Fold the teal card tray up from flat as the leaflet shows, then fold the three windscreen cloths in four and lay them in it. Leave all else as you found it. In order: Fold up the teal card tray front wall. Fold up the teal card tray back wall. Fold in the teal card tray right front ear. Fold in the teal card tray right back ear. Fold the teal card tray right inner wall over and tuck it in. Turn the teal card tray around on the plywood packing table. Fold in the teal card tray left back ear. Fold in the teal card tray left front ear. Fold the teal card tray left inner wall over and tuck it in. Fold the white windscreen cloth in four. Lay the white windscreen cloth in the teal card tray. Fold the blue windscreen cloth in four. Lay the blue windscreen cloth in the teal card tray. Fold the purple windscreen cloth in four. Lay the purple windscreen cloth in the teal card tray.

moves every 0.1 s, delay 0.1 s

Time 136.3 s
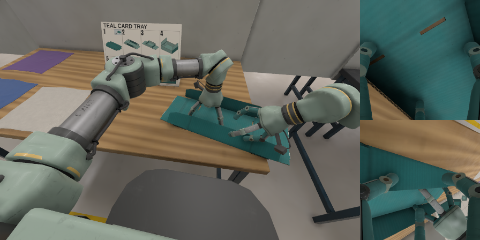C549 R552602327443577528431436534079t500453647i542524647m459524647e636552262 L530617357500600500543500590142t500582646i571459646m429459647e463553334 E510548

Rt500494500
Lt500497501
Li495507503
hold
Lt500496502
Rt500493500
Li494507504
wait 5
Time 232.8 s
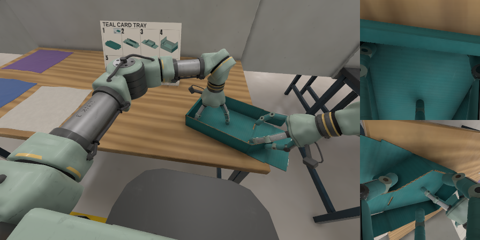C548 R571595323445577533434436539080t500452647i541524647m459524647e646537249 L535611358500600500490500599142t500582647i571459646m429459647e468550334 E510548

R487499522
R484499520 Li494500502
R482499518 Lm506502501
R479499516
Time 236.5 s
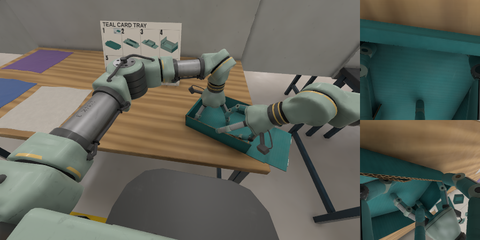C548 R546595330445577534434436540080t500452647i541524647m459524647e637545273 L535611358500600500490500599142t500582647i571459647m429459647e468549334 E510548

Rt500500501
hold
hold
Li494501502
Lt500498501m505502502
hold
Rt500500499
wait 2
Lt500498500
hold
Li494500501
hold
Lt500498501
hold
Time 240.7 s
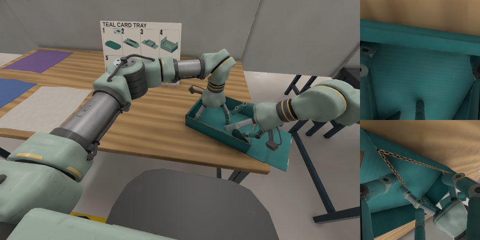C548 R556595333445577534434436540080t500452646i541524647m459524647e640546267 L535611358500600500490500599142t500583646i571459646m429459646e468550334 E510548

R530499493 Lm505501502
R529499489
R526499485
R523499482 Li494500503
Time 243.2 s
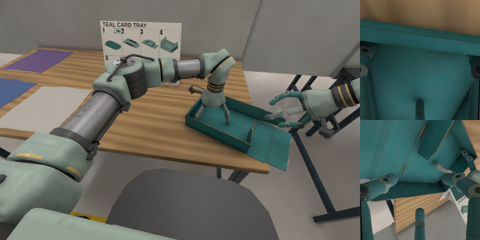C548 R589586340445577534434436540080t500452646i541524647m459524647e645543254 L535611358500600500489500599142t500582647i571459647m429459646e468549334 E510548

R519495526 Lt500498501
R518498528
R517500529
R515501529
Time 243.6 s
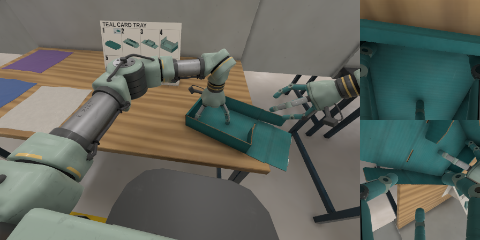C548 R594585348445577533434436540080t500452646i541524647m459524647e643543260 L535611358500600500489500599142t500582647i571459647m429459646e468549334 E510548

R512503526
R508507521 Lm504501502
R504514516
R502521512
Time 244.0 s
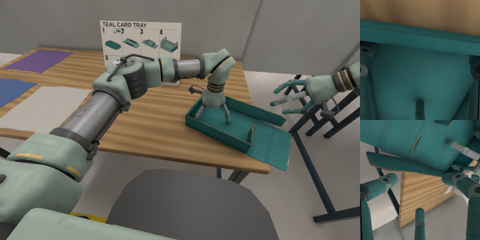C548 R598587355445577533434436540080t500452646i541524647m459524647e641543266 L535611358500600500489500599142t500582647i571459647m429459647e468549334 E510548

R500522508 Lt500498500
R500519505
R499512502
Li494500502
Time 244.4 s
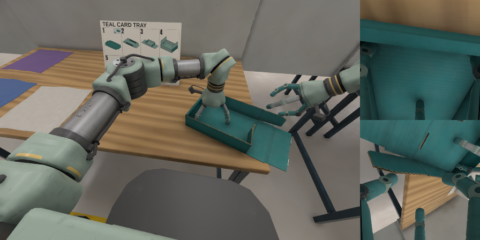C548 R598593357445577533434436540080t500452646i541524647m459524647e640546267 L535611358500600500489500599142t500582646i571459647m429459647e468549334 E510548

hold
Lt500498501
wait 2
R498500497
R497500494
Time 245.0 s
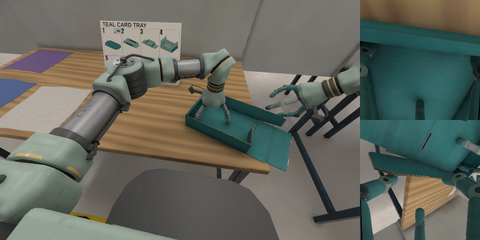C548 R598594357445577534434436540080t500452646i541524647m459524647e640547267 L535611358500600500489500599142t500582646i571459647m429459647e468549334 E510548

R494501489 Lt500497502
R492501484
R489501481
R486500479 Lm505502502
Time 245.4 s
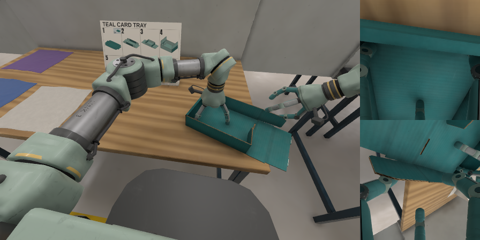C548 R597595353445577534434436540080t500452646i541524647m459524647e642547264 L535611358500600500489500599142t500582647i571459647m429459647e468549334 E510548

R484500479 Lt500497501
R482499481
R480499483
R478499485
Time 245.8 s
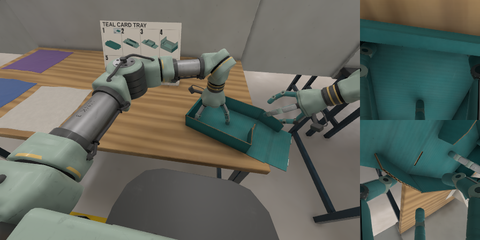C548 R592595348445577534434436540080t500452646i541524647m459524647e643547260 L535611358500600500489500599142t500582647i571459647m429459647e468549334 E510548

R476499488
R474499490
R474499494t500500501 Lt500498501
R473499497
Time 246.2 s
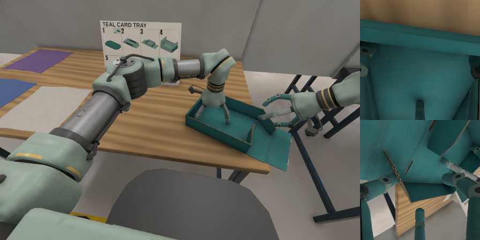C548 R585595344445577534434436540080t500452647i541524647m459524647e644547259 L535611358500600500489500599142t500582647i571459647m429459647e468549334 E510548

R473499501e495497512 Lt500498500i494500501
R473499503
R474499506
R475499508
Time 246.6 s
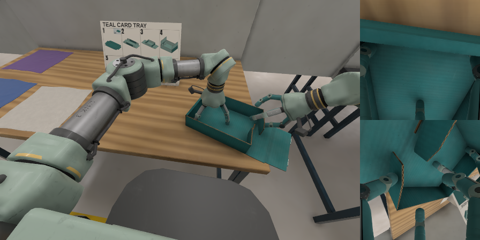C548 R577595345445577534434436540080t500452647i541524647m459524647e642546263 L535611358500600500489500599142t500582646i571459646m429459647e468550334 E510548

R476499511 Lt500498501
R478498514t500501499 Li494501503
R479498517
R482499519
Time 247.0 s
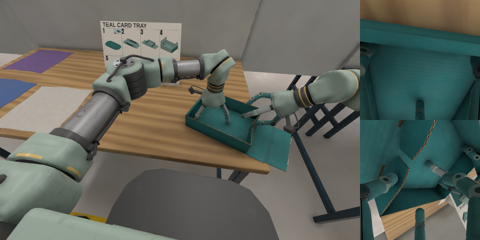C548 R565603346446577534435436541080t500451647i541524647m459524647e633554265 L529619356500600500491500600142t500582646i571459646m429459647e462558333 E510548

R484499521
R487499522
R490499523
R493499522
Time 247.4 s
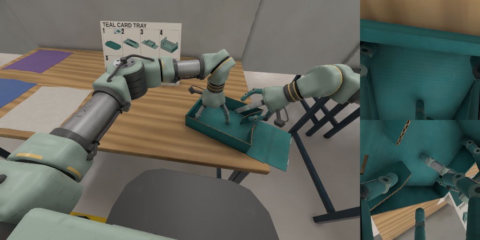C548 R561603352446577534435436541080t500452646i541524647m459524647e629554272 L529619356500600500491500600142t500582646i571459647m429459647e462558333 E510548

R495499519
R497499514 Lt500497501
Rt500501500
R499499504
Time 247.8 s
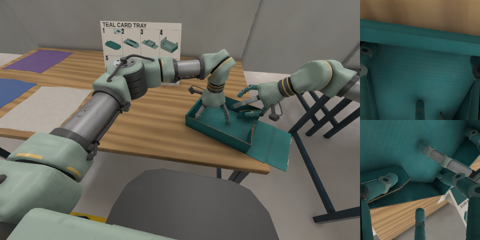C548 R560603357446577534435436541080t500452646i541524647m459524647e626555276 L529619356500600500491500600142t500582646i571459647m429459647e462558333 E510548

Lt500497502
Lt500496502
hold
Lm505502501
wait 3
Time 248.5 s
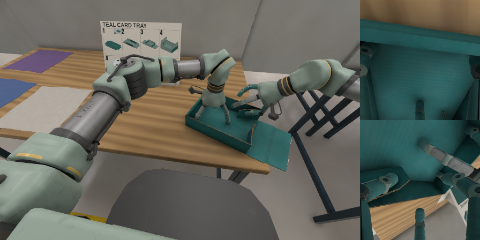C548 R560603358446577534435436541080t500452646i541524647m459524647e626555276 L529619356500600500491500600142t500582647i571459647m429459646e463558333 E510548

Lt500497501m505502502
hold
Lm505502503
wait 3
Rt500500501
hold
R499499500
Lt500498501
hold
Li494501503
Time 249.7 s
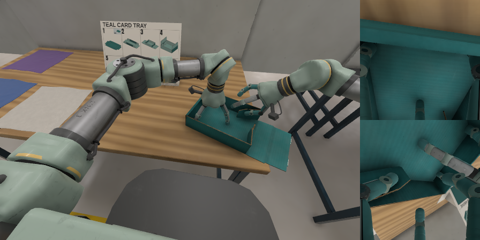C548 R560603358446577534435436541079t500452647i541524647m459524647e626555276 L529619356500600500491500600142t500582647i571459647m429459647e462558333 E510548

Rt500501499 Lm504502502
hold
Rt500500499
hold
Lt500498500
Li494501501
Lm504502501
hold
Lt500498501
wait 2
Li494500502
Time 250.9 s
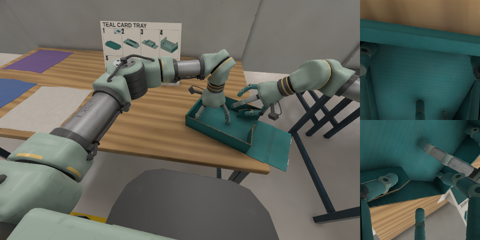C548 R560603358446577534435436541080t500452647i541524647m459524647e626555276 L529619356500600500491500600142t500582647i571459646m429459646e462558333 E510548

Rt500500501 Lt500497501
Lt500497502
Lt500496502
hold
Lm505501502
hold
hold
Rt500500499 Li494501503
hold
Lt500497501
Lm505502503
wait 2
R499499496
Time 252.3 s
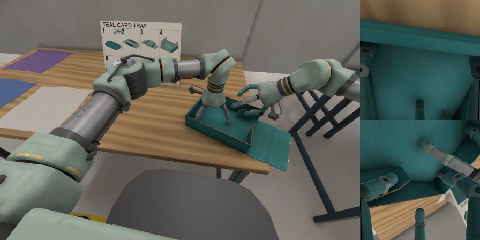C548 R560603358446577534435436541080t500452646i541524647m459524647e626555276 L529619356500600500491500600142t500582647i571459647m429459647e462558333 E510548

R500499491 Lt500498501
R501499483
R504499476 Li494501502m504502501
R508499472
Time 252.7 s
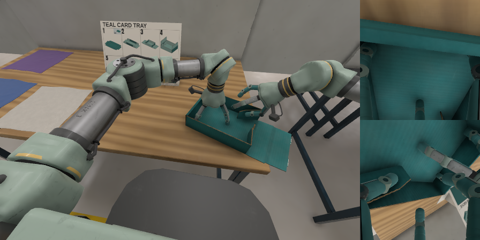C548 R561603355446577535435436540080t500452646i541524647m459524647e628555273 L529619356500600500491500600142t500582647i571459647m429459647e462558333 E510548

R513499470
R519499471 Lm504502501
R523499474
R527499479
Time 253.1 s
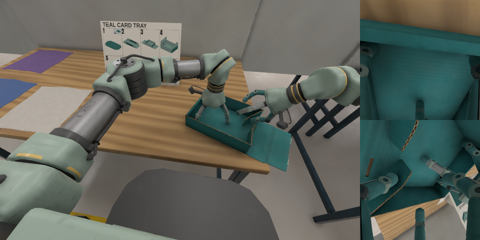C548 R565603347446577535435436540080t500452646i541524647m459524647e633555265 L529619356500600500491500600142t500582647i571459647m429459646e463558333 E510548

R527499484
R524499489 Lt500498500i494501501
R518499493
R511499496
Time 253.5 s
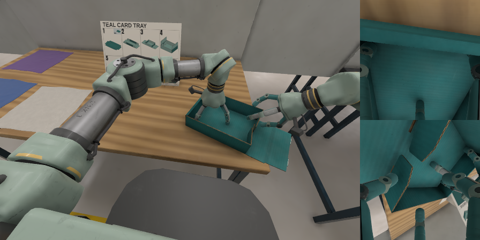C548 R573603342446577535435436540080t500452646i541524647m459524647e636555258 L529619356500600500491500600142t500582646i571459646m429459646e462558333 E510548

Lm505502502
Lt500498501
hold
Li494501503
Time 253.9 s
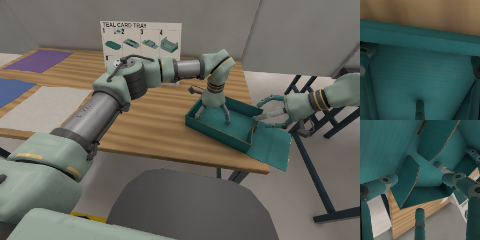C548 R575603341446577534435436540080t500452646i541524647m459524647e636555257 L529619356500600500491500600142t500582646i571459646m429459646e462558333 E510548

Lt500497502m505502503
hold
R497498500500498498500
R495497499499497496500 Lt500497501
R492496498499493492500e494488513
R489496497498491488500
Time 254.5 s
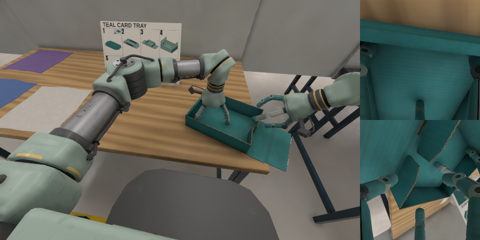C548 R575603341447578533433437539080t500452646i541524647m459524647e636554259 L529619356500600500491500600142t500582647i571459647m429459647e462558333 E510548

R487495497498488485500
R486495496498486483500
R487495497498485482500
R488497496498485482500 Lm504502501
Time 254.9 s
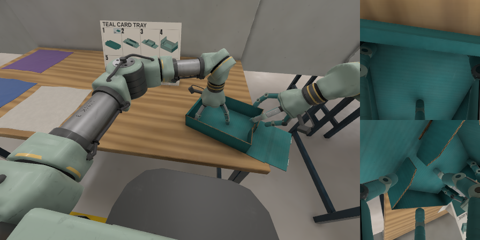C548 R577594342455585525420449531080t500452646i541524647m459524647e639540268 L535611358500600500489500599142t500582647i571459647m429459647e468549334 E510548

R489497497498485482500
R491498497498486482500
R492498498498486483500
R494500498498488484500 Lt500498501
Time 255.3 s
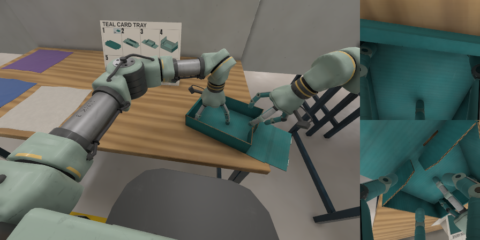C548 R575593341468593518408465518080t500452646i541524647m459524647e634534275 L535611358500600500489500599142t500582647i571459647m429459646e468549334 E510548

R495506498498491489500
R497512498499495493500
R498518498
R498520498
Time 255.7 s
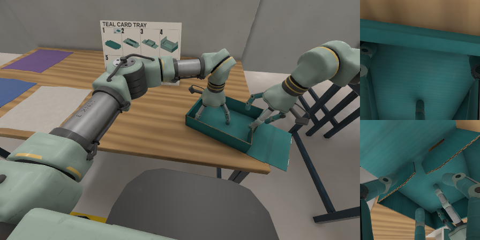C548 R574595341478597514403476510080t500452646i541524647m459524647e632532279 L535611358500600500489500599142t500582647i571459647m429459646e469549334 E510548

R500515498
R501510497
R505505495
R509502493 Lt500498500
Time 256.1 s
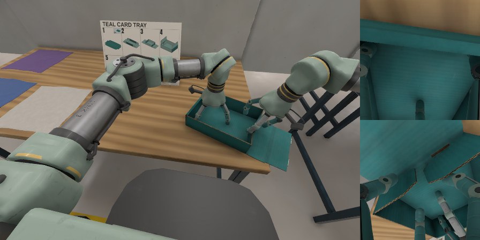C548 R574600340478597514403477509080t500452646i541524647m459524647e632534279 L535611358500600500489500599142t500582647i571459647m429459646e468549334 E510548

R513500491
R515500490
R514499491
R511500493 Lt500498501
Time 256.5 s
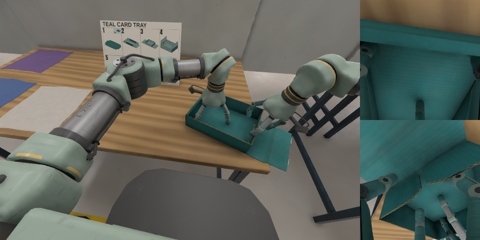C548 R578601338478597514403477509080t500452646i541524647m459524647e635535275 L535611358500600500489500599142t500582646i571459647m429459646e468549334 E510548

R506499495
hold
hold
Lm504502502
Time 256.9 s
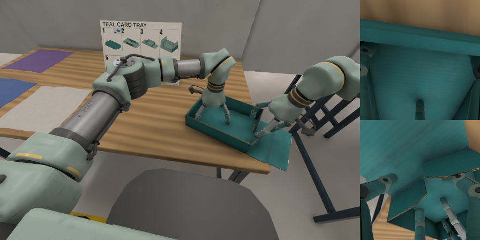C548 R580601336478597514403477509080t500452646i541524647m459524647e636535273 L535611358500600500489500599142t500582646i571459647m429459646e468549334 E510548

Lt500497501
hold
Lt500497502
Lt500496502
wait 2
R497499501
R495499503
R491498505 Lm505502502
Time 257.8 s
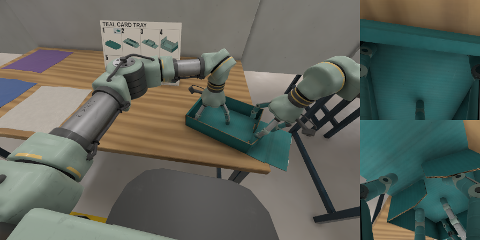C548 R580601336478597514403477509080t500452646i541524647m459524647e636535273 L535611358500600500489500599142t500582647i571459647m429459647e468549334 E510548

R487498507
R484497509 Lt500497501
R484497509
R486497508
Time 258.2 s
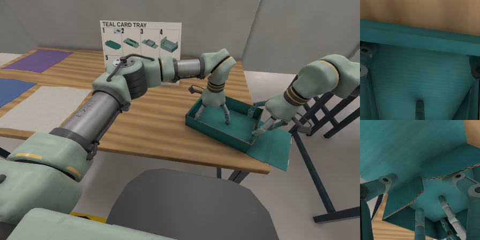C548 R577601338478597513403477509080t500452646i541524647m459524647e633535277 L535611358500600500489500599142t500582647i571459647m429459647e468549334 E510548

R489498506
R493498504
hold
hold
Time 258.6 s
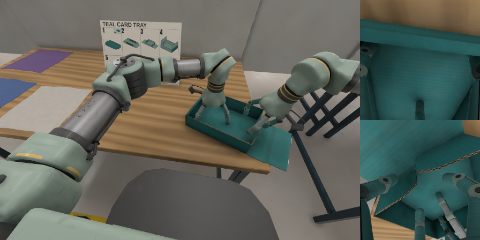C548 R574600340478597514403477509080t500452646i541524647m459524647e632535279 L535611358500600500489500599142t500582647i571459647m429459647e468549334 E510548

hold
hold
R499498498500501501500
R500497497500503503500e504501495
R502496494501506506500 Lt500498501
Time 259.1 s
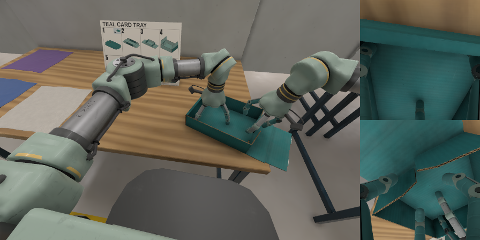C548 R574600340478596514403476510080t500452646i541524647m459524647e632535279 L535611358500600500489500599142t500582647i571459647m429459647e468549334 E510548

R503494492501509509500
R502493489501512511500
R502493487501513513500 Li495502503
R500493486501514514500
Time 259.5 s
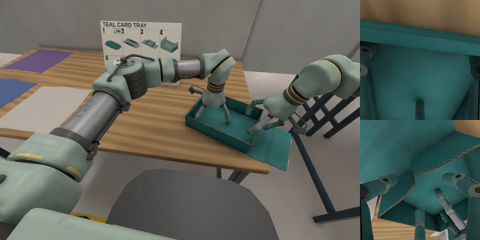C548 R575599338470594517408466520080t500452646i541524647m459524647e636537273 L535611358500600500489500599142t500582647i571459647m429459647e468550334 E510548

R499494486501514514500
R496494485501514514500 Lm504502502
R494495484500513513500
R492496484500513513500
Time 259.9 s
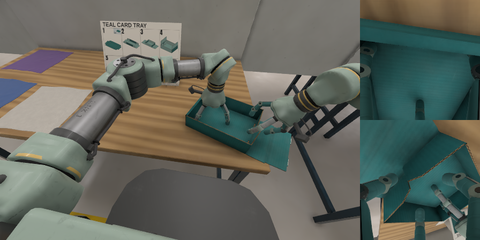C548 R574597333459588523418453532080t500452646i541524647m459524647e641541265 L535611358500600500489500599142t500582647i571459647m429459647e468549334 E510548

R492497484500512512500 Li495501501
R492497486501511511500
R493498489501508508500
R494498494
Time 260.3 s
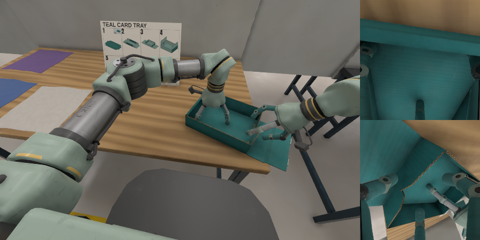C548 R572596329452583529428444541080t500452646i541524647m459524647e644544258 L535611358500600500489500599142t500582647i571459647m429459647e468550334 E510548

R495499499
R492499503
R490499505
R488499507 Li494501502
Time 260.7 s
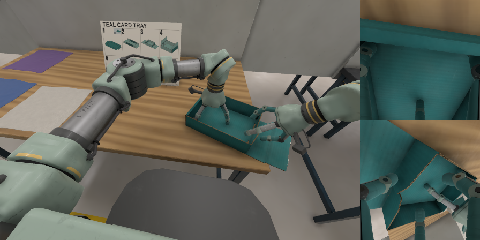C548 R570596329451582530430443542080t500452646i541524647m459524647e644545259 L535611358500600500489500599142t500582647i571459647m429459647e468550334 E510548

R487499507
R487499507e494496514 Lt500498500
R487499507
R489499506
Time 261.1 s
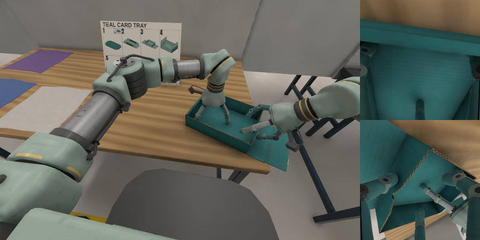C548 R566596332451582530430443542080t500452646i541524647m459524647e642544263 L535611358500600500489500599142t500582646i571459646m429459647e468550334 E510548

R491499504
hold
R497499501
Lt500498501
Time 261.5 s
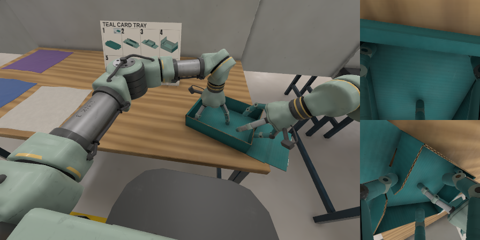C548 R564596333451582530430443542080t500452646i541524647m459524647e641543264 L535611358500600500489500599142t500582646i571459646m429459647e468550334 E510548

Lm504502501
Li494501502
Lt500497502
hold
R501499499 Lt500496502
R504499498500500501500
R508498496
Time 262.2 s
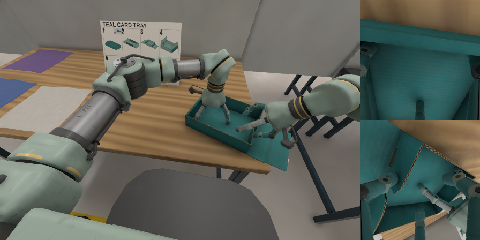C548 R565596333451582530430443542080t500452646i541524647m459524647e642544264 L535611358500600500489500599142t500582647i571459646m429459646e468549334 E510548

R512498495501500502500 Lm504502502
R514498494
R515498494501500502500
R513498495
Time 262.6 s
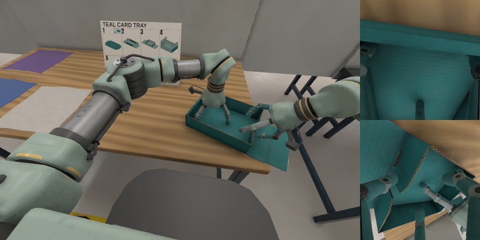C548 R568596331450581531431441542080t500452646i541524647m459524647e644544260 L535611358500600500489500599142t500582647i571459646m429459646e468549334 E510548

R510498496501500501500 Lt500497501m504502502
hold
hold
R500499499 Li494501503
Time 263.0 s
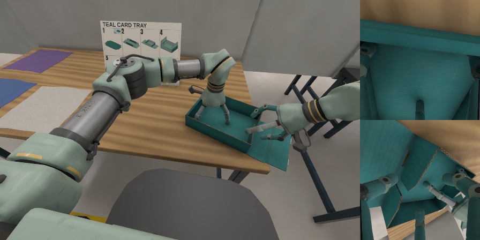C548 R571595330449580531431440541080t500452646i541524647m459524647e645545257 L535611358500600500489500599142t500582647i571459646m429459646e468550334 E510548

hold
hold
R500501502 Lm504502502
R501504505
R504509509499500499500 Lt500498501
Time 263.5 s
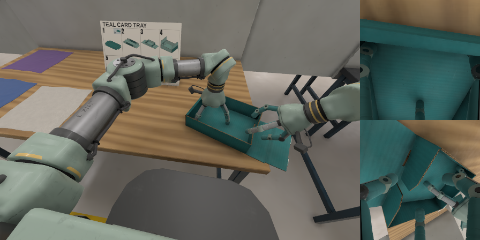C548 R572596330449580532431440541080t500452646i541524647m459524647e645545257 L535611358500600500489500599142t500582647i571459647m429459647e468549334 E510548

R507513512498500498500
R509513511 Li494501501m504502502
R509512508499500498500
R509509503
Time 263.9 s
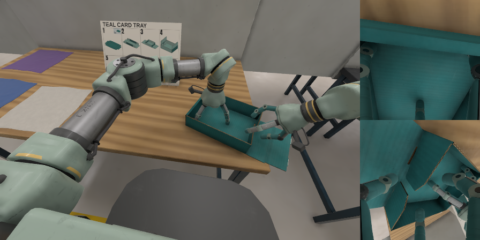C548 R574599334450581530431442542080t500452646i541524647m459524647e644546259 L535611358500600500489500599142t500582647i571459647m429459647e468550334 E510548

R509506499 Lt500498500
R509503496
R508501495
R506500496 Li494502503
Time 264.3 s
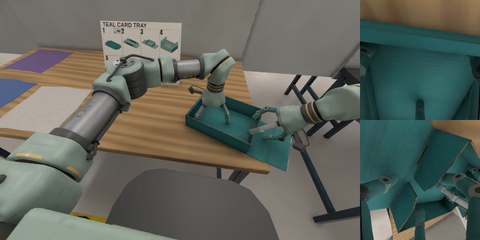C548 R577602334451582530430442542080t500452646i541524647m459524647e645547257 L535611358500600500489500599142t500582646i571459646m429459647e468550334 E510548

R503499497 Lt500498501
R502499498
R500498499
R499495500
